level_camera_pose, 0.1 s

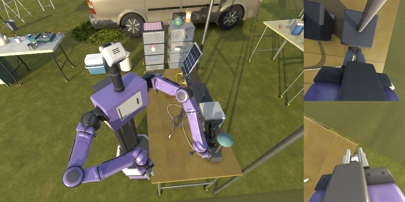R -58 1038 268, 26 93 -27, -75 1 -67, 24. L 354 1101 419, 42 91 3, 6 1 -100, 15. Base. Camera 1154, -3 75 66, 100 4 0
R486760317526593473425501433024 L589775355542591503506501400015 B500500500

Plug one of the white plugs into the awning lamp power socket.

R487760317525593472425501433024 L592775355545589503507500400000
